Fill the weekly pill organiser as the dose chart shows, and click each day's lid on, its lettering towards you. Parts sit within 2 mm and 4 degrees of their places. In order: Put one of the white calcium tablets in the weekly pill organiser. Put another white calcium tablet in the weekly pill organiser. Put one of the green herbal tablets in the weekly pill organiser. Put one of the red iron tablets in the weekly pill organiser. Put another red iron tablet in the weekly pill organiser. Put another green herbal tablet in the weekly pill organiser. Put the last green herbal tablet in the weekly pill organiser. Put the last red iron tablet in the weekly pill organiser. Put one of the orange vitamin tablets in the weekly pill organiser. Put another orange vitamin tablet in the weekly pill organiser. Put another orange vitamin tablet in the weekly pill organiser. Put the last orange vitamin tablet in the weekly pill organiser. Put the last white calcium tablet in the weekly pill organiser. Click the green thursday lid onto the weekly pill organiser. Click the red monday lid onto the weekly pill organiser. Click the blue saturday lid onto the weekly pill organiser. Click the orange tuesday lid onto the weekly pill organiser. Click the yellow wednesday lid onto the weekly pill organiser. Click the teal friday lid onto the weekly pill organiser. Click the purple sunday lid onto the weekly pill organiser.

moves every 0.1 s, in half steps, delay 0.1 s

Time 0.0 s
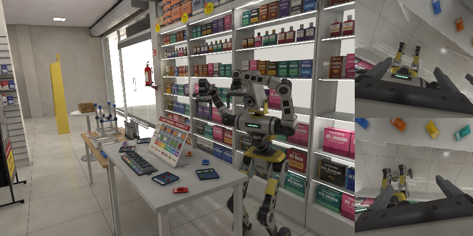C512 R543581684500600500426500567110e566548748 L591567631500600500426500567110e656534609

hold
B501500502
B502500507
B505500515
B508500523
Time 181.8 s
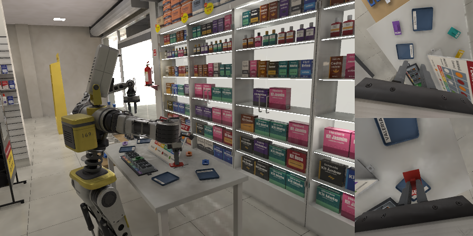C512 R491621550500600499516499401013e487559475 L411576689500600500598500482032e343539674

R444500616502488499500
R433500612503488501500
R423500606502488499500
R416500600500488500500
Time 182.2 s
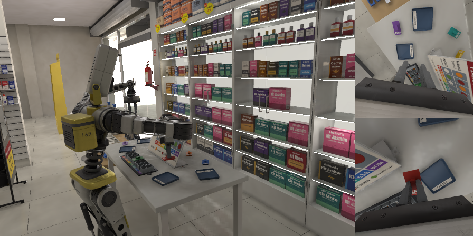C512 R478621574500600500525500403013e501564502 L411577689500600500598500482032e343538674

R412500596501488502500e505514643
R407500592501486502500e491510641
R406500590502486499500e479508636
R406500590502488499500
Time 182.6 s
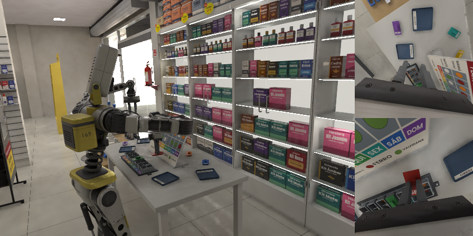C512 R459621595500600499534499406013e503568534 L411577689500600500598500482032e343538674

R407500592501488502500
R406500590501488502500
R406500590503488501500
R407500592503490501500
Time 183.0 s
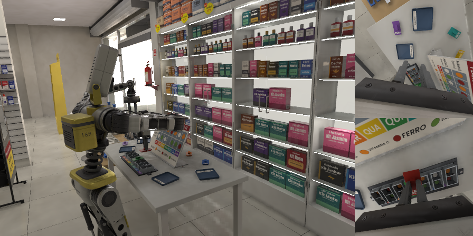C512 R439621614500600499542499409013e493569562 L411577689500600500598500482032e343538674

R407502592500490500500
R408508589500490500500
R412520587503492501500
R419532579503494501500
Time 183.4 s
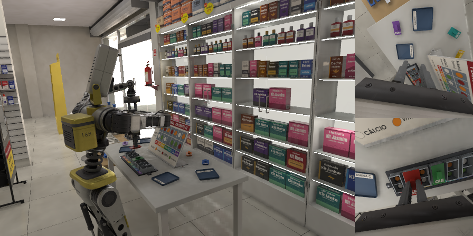C512 R419622633501600499548499412013e474569582 L411577689500600500598500482032e343538674

R445540555
R475544526
R496534509
R501520502
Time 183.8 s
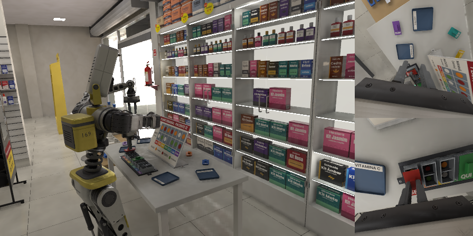C512 R409631643501600500549499413013e459572591 L411577689500600500598500482032e343538674

R500508500
hold
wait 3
R501500502500498500500
R503502501
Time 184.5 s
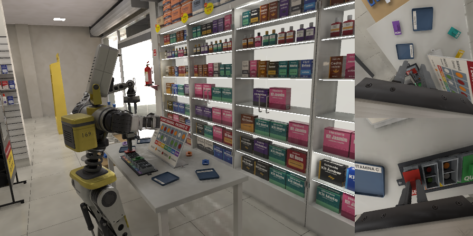C512 R410632643500600500549500413013e459573591 L411577689500600500598500482032e343538674

R503506501
R502508499
R500510500
R500512500
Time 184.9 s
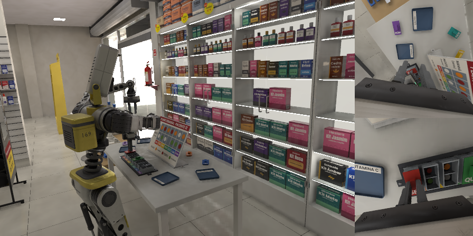C512 R410633643500600500550500413013e459574590 L411577689500600500598500482032e343538674

R500512500
R500514500
R500518500
R500524500
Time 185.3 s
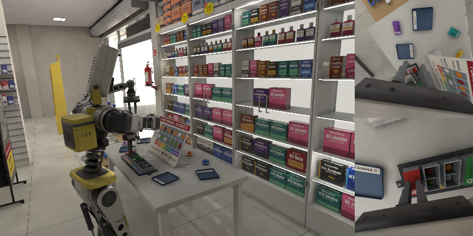C512 R410635643500600500550500413013e459574590 L411576688500600500598500482032e343538674

hold
hold
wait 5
R500512500
R500500500
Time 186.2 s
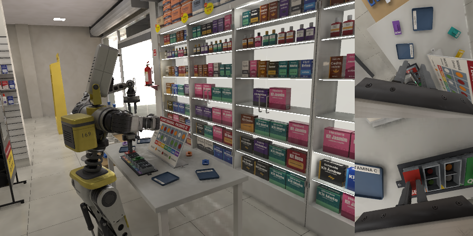C512 R410635643500600500550500413013e458574590 L411576688500600500598500482032e343538674

R500496500
R500494500
hold
hold
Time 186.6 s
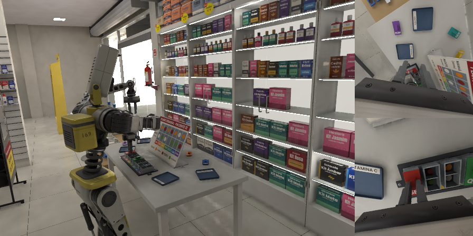C512 R410635643500600500550500413013e459574590 L411577689500600500598500482032e343538674

hold
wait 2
R500504500
R500508500
hold
